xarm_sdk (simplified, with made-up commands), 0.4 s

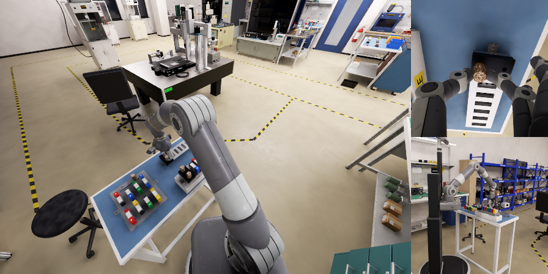R 584 321 82, 0 0 -100, 73 68 0, 18, tips 0 -22 175, 30 95 176, 0 20 177, -30 94 177. Base. Camera 19 145 810, 69 -10 -72, -14 -99 0
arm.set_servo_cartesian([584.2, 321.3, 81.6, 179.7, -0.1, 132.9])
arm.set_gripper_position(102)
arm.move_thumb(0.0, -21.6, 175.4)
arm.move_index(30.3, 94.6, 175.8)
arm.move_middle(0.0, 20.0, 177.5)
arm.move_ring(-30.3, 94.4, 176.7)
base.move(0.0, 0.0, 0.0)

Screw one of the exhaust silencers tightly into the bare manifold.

arm.set_servo_cartesian([582.9, 321.7, 78.6, 180.1, -0.2, 83.6])
arm.set_gripper_position(20)
arm.move_thumb(0.0, -5.3, 169.1)
arm.move_index(30.3, 94.7, 175.8)
arm.move_middle(0.0, -5.5, 166.5)
arm.move_ring(-30.3, 94.3, 176.7)
